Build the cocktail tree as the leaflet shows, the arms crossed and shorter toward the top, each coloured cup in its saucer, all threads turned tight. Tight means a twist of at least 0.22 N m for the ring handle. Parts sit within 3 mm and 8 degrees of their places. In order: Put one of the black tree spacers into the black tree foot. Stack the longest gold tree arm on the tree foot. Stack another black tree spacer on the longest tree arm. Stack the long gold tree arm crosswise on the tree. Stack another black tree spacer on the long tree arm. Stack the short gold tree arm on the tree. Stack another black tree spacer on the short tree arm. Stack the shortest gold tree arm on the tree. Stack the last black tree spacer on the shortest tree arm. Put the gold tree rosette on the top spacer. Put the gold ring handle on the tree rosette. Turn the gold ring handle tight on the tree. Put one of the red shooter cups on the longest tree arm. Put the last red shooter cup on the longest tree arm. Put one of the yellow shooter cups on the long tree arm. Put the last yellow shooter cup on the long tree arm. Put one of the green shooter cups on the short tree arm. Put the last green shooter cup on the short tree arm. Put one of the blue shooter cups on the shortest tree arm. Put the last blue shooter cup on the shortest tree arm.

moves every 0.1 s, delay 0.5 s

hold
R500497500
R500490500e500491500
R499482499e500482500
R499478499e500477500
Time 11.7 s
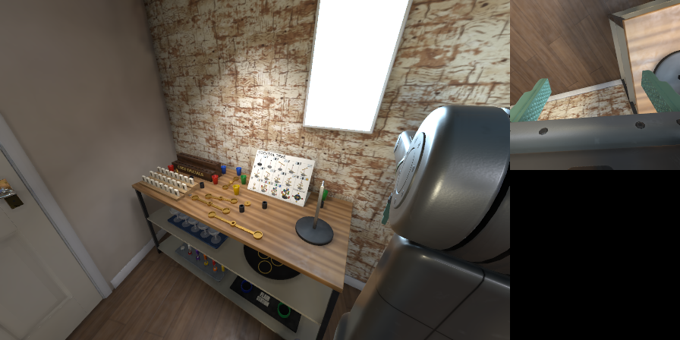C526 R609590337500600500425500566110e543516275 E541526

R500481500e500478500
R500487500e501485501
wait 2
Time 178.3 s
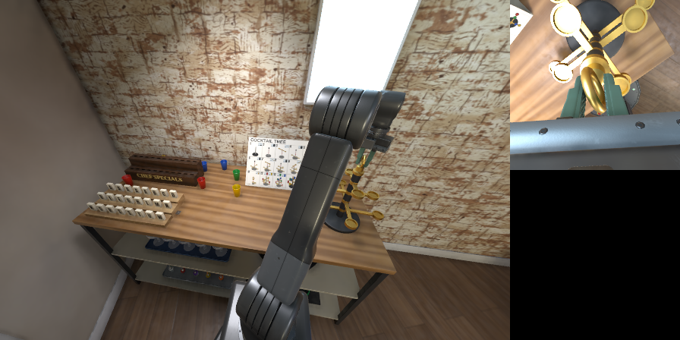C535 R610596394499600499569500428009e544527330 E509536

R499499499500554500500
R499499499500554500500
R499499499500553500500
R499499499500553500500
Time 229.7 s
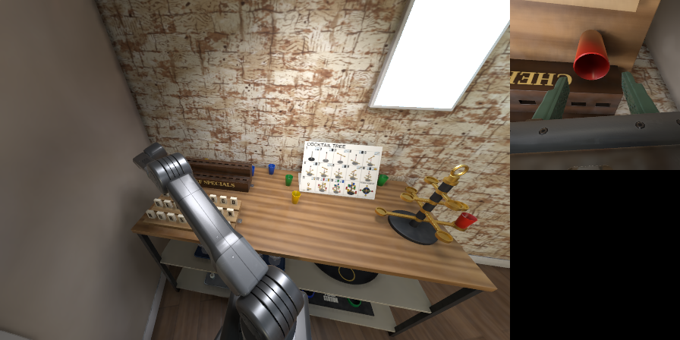C535 R387655446499594534400500498063e440577354 E509536

R502517499
R502520500
R502519500
R502514499
R501506499
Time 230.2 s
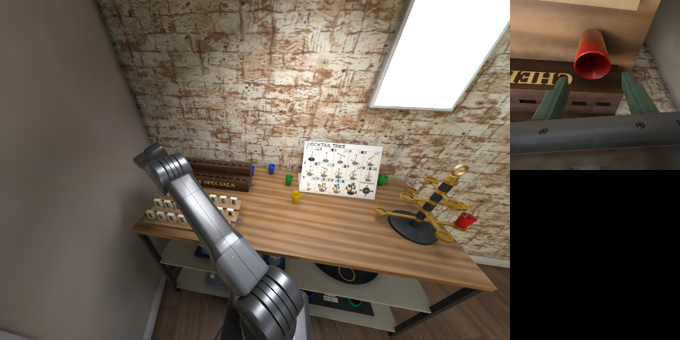C535 R387657446499594534400500498063e440578354 E509536

hold
hold
R501498499500500500483
hold
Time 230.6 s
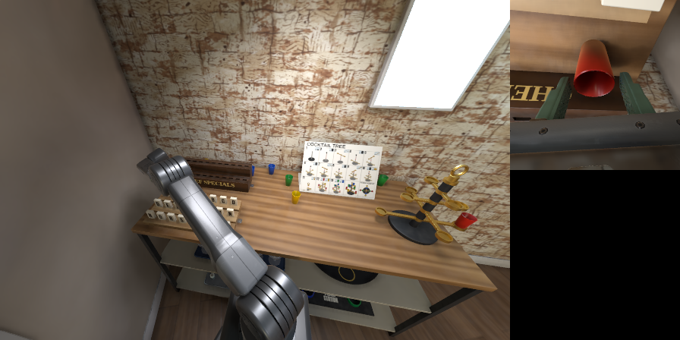C535 R387665446499594534400500498058e439581355 E509536

hold
hold
hold
hold
hold
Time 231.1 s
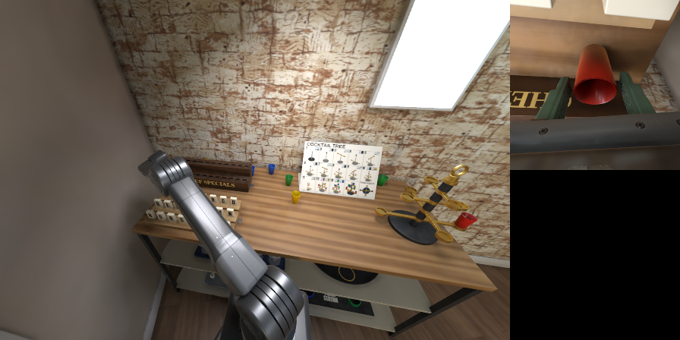C535 R387666446499594534400500498057e439581356 E509536

hold
R501493499
R503487498
R511481497501502500500
R521480495501503500500
R535481492500504500500
R547483490499506500500
R553484489500507500500
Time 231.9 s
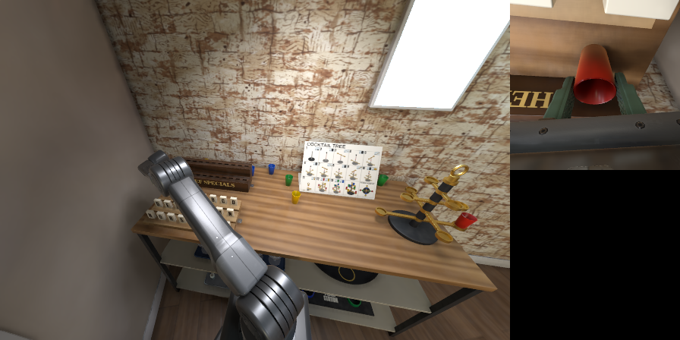C535 R388665446499594534400500498046e440580355 E509536

R554485488500507499500
R554486488500507499500
R555487488500507500500
R555487488500507500500
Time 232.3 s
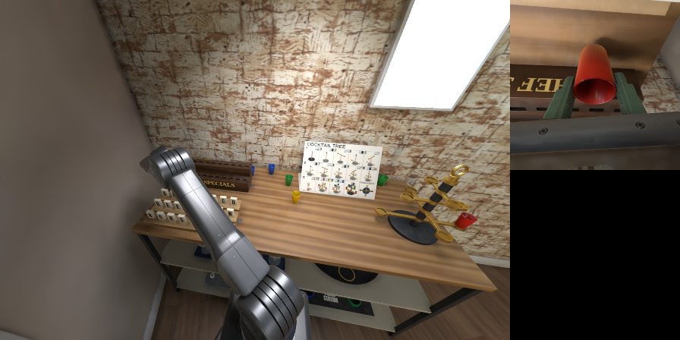C535 R401656444501594534400500504046e448565353 E509536

R555488488500508499500
R555490488500509499500
R555491488500509500500
R556492488500509500500
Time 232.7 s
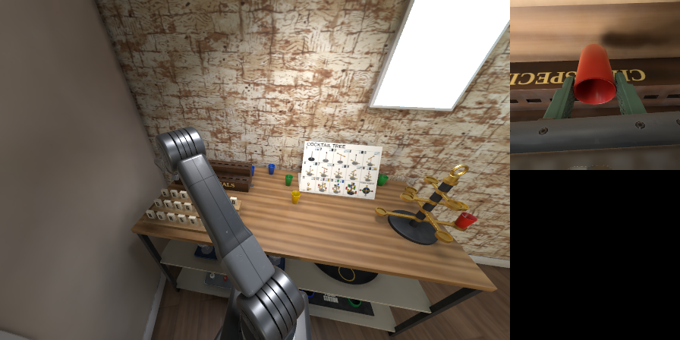C535 R425651439505594534401500514046e460550349 E509536

R556493487500509500500
R556495487500510500500
R556496487500510499500
R556497488499510499500
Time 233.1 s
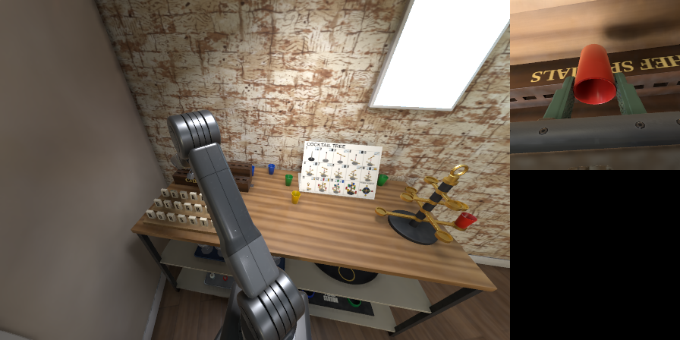C535 R445647435509594534403500525046e472539345 E509536

R556497488500511500500
R556497487500511500500
R556497486500510500500
R556497487500510500500
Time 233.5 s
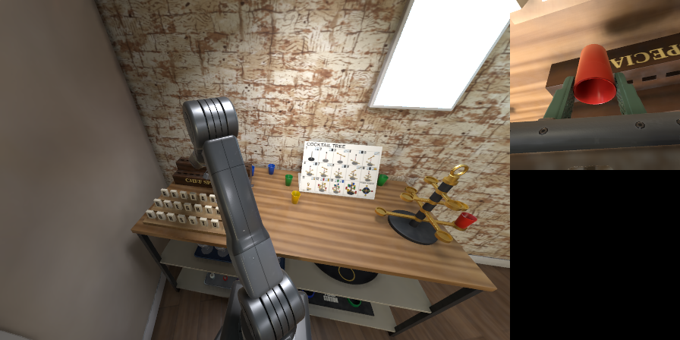C535 R469645430513594532408500538046e483532342 E509536

R556497487500511499500
R555497487500511499500
R555497487499510500500
R555497487499510500500
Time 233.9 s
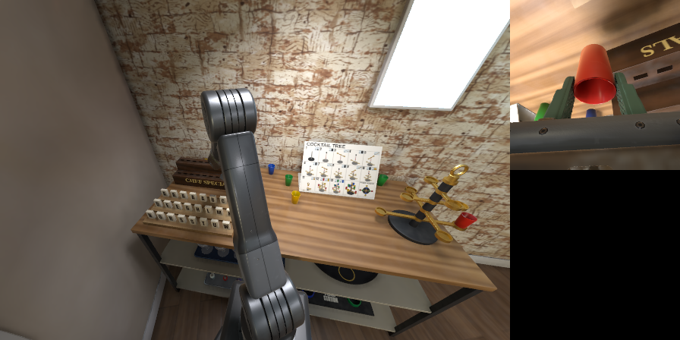C535 R492644425518594529414500552046e493528339 E509536

R555497487500510500500
R555498487500510500500
R555498486500510500500
R555498486500511499500
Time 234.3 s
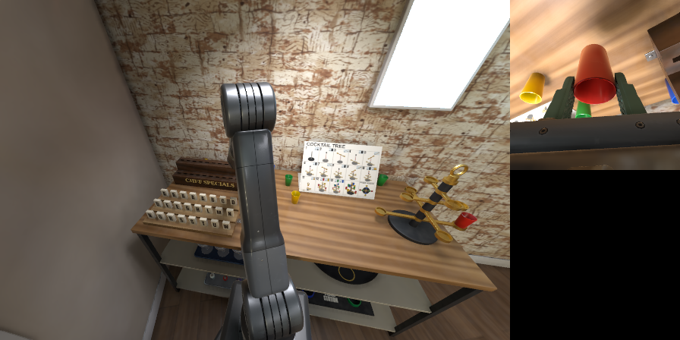C535 R519643419522594525425500566046e503525337 E509536

R555497487500510499500
R555498487500510500500
R555498487500510500500
R555498487500510499500
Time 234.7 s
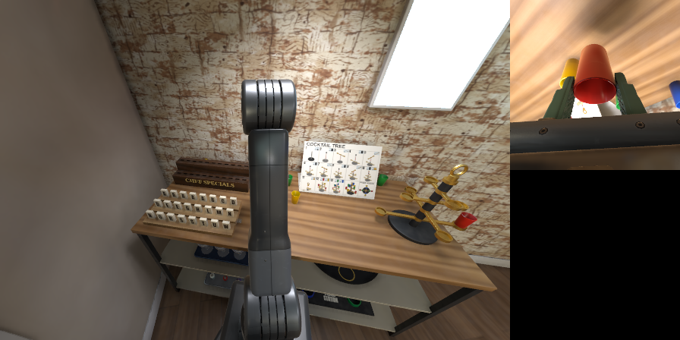C535 R543642414525594521435500576046e512524336 E509536

R554498487500510499500
R554498488500509499500
R555498487500509500500
R555499487500509500500
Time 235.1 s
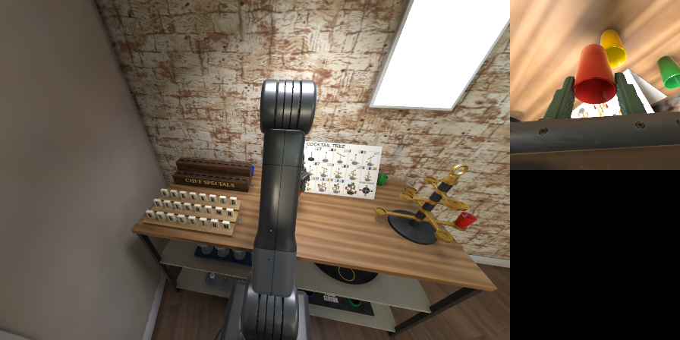C535 R567642409528594517448500585046e522525336 E509536

R554498487500509499500
R554498487500510499500
R554498487500510499500
R554499487500509499500
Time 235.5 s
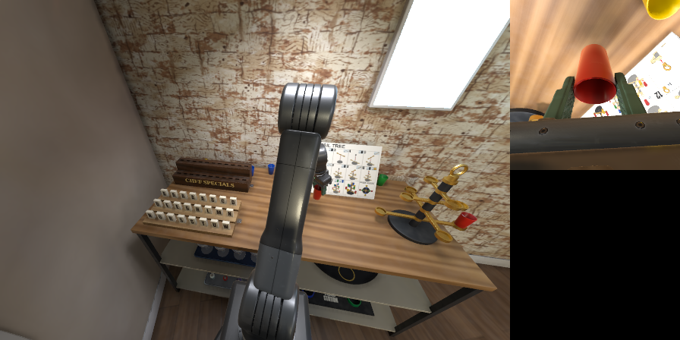C535 R587641404530594514458500591046e532527337 E509536

R554499488500509499500
R554499487500509499500
R553498488500509499500
R552498488500509499500
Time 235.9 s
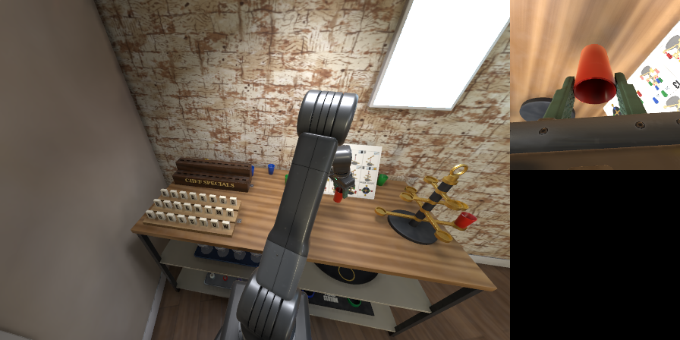C535 R614641398532594508474500596046e544532339 E509536

R549499488500508499500
R539504490500506500500
R527508493500505500500
R514511496500503499500
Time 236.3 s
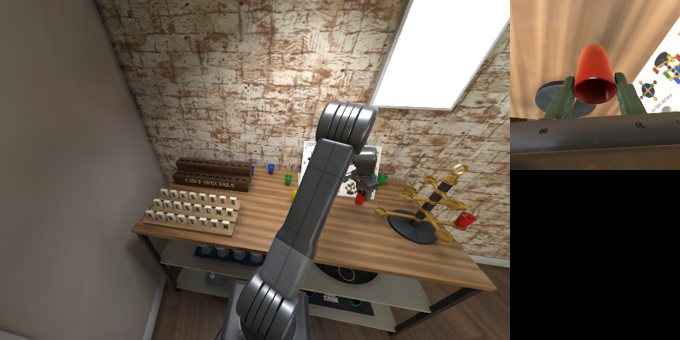C535 R638641393533594504487500599046e556539341 E509536

R505511498
R501506499
hold
R499499499
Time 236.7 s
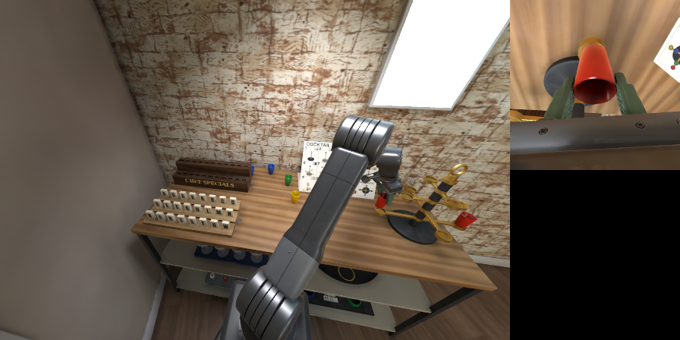C535 R654642390533594501496501600046e567547342 E509536

hold
hold
hold
R498498500
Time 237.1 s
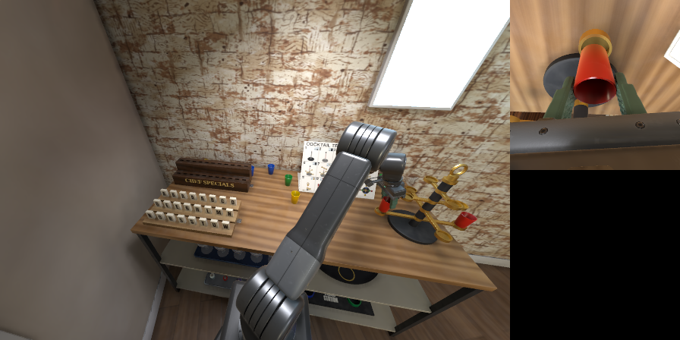C535 R657646389534594500498501600046e569549343 E509536

R497498500
R497499499
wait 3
R498499500
R497499501
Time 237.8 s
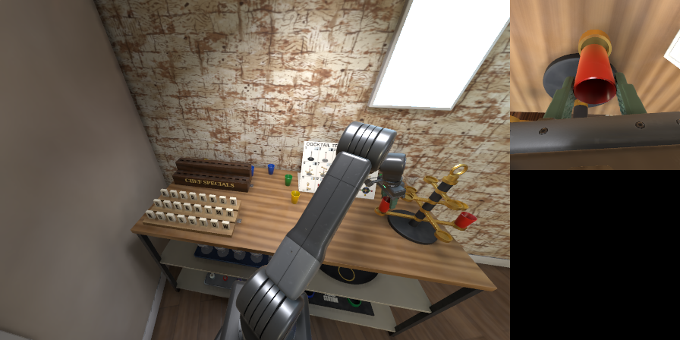C535 R656646389534594500498501600046e568549343 E509536

R498500501
R499501500
R499502499
R499503499
R499504499
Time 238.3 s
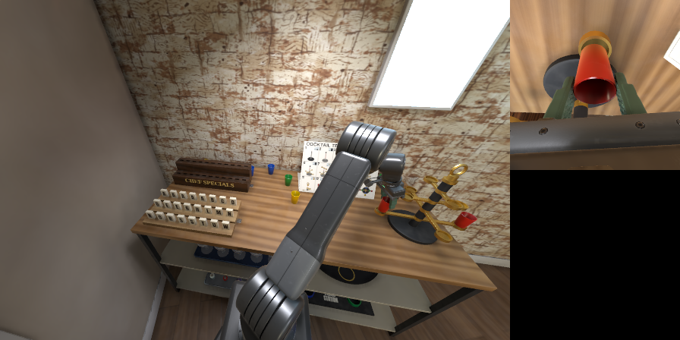C535 R656647389534594500498501600046e568549343 E509536

R499505500
R499503500
R499502499500500500517
hold
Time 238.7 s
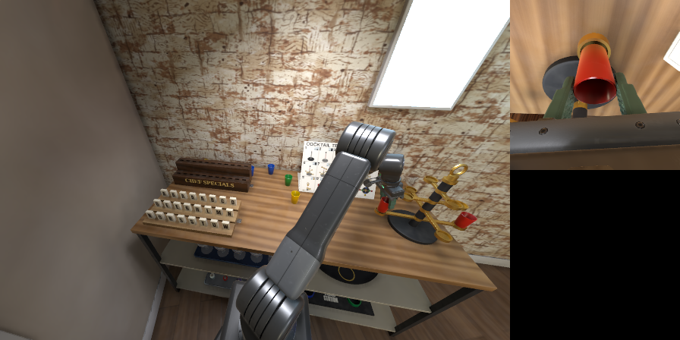C535 R656648389534594500498501600046e569549344 E509536

hold
hold
hold
hold
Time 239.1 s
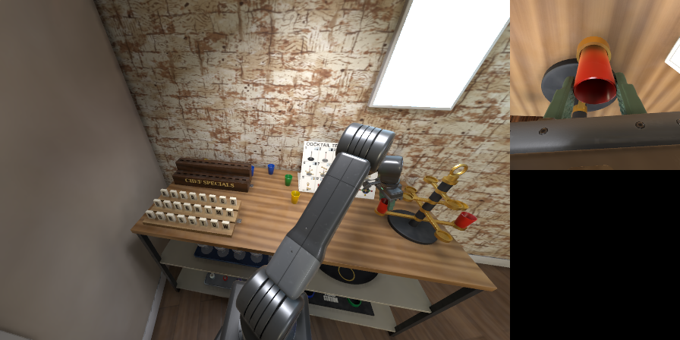C535 R656650389534594500498501600046e569550344 E509536

hold
hold
R499493500
R498486500
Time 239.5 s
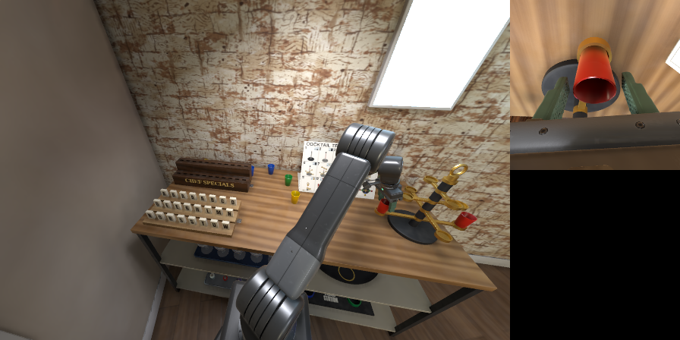C535 R656650389534594500498501600063e569550344 E509536

R495479500
R489476501500500501500
R478478505500500502500
R466482508500500502500
R455490511
R449496513500501499500
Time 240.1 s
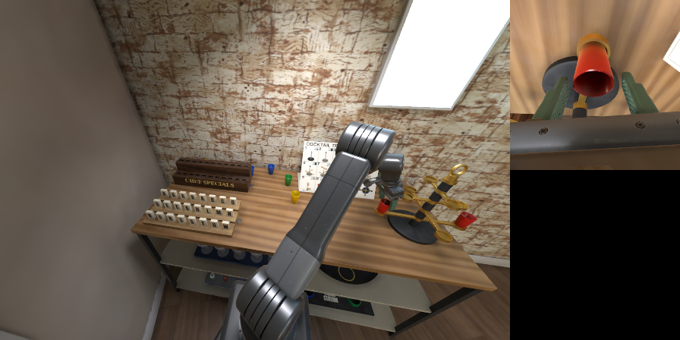C535 R655644390534594500498501600063e567548343 E509536

R448502515500501498500
R449505515
R449508516500500499500
R449510516
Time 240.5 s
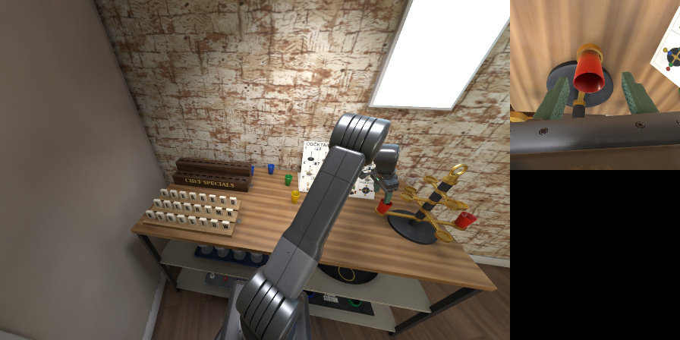C535 R642638393532595500497501600063e559541342 E509536

R449511517
R450511517
R449511517
R449511518501499500500
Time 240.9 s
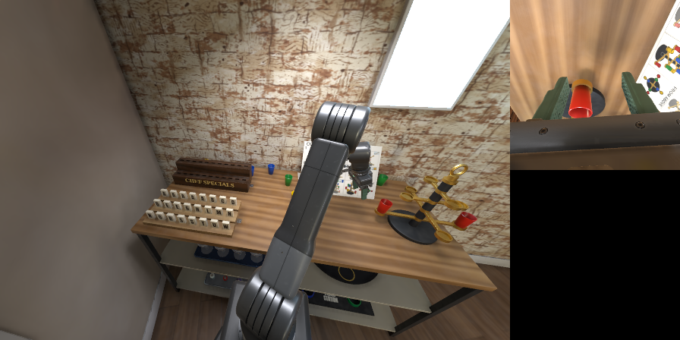C535 R618641401534594500498501600063e547536343 E509536

R450511518
R451512518
R451512518
R451511517
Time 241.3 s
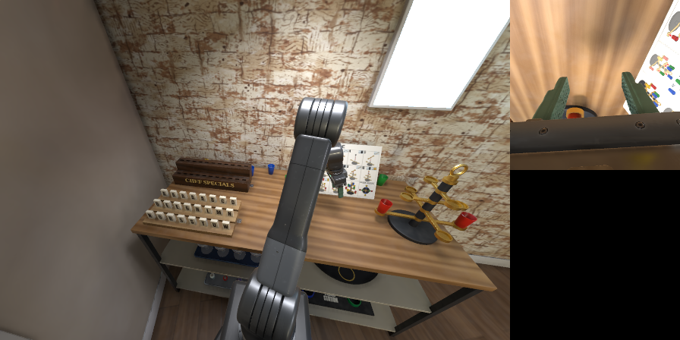C535 R599645408534594500498501600063e537535347 E509536

R455510515
R462509514
R473506510
R483504505
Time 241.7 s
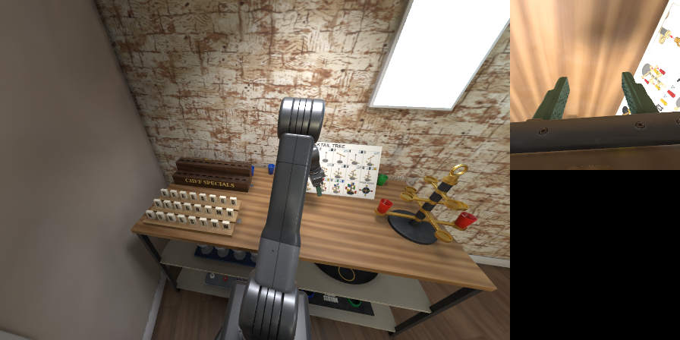C535 R575651417535594501498500600063e527536352 E509536

R492501501
R498500500
hold
hold
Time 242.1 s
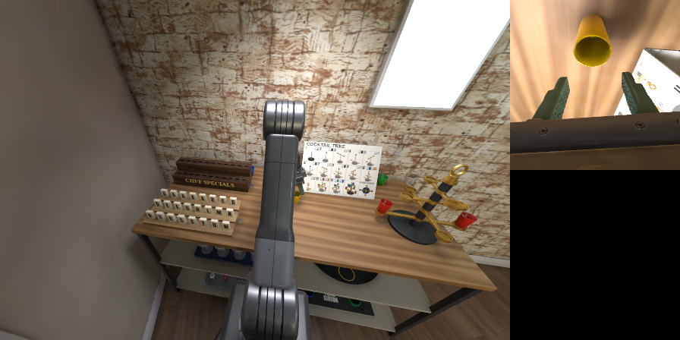C535 R562655422535594501498500600063e519539356 E509536

hold
hold
R501499499
hold
hold
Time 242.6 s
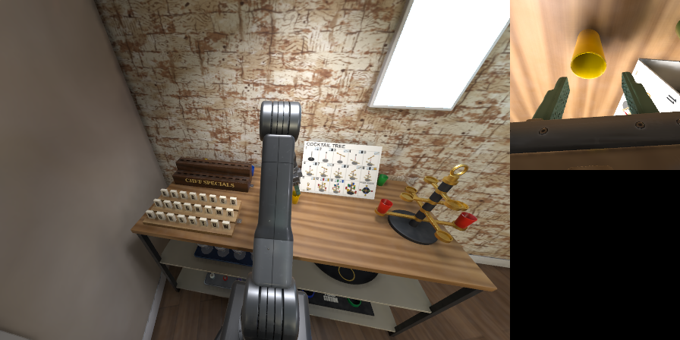C535 R560655423534594501498500600063e518539357 E509536

hold
R501505497
R501510494500500500495
R501517494
R500521496
R500520498
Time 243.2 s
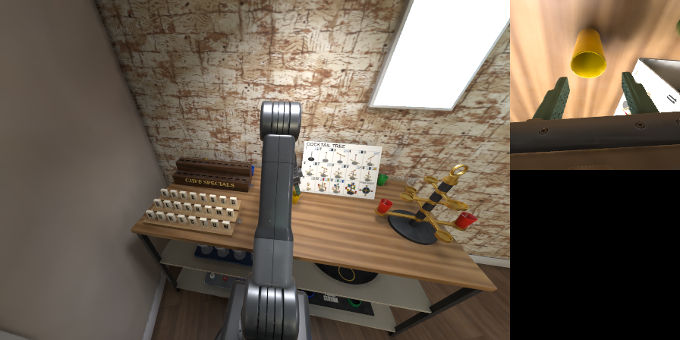C535 R560655422534594501498500600063e519539357 E509536

R500515499
R500507499
hold
hold
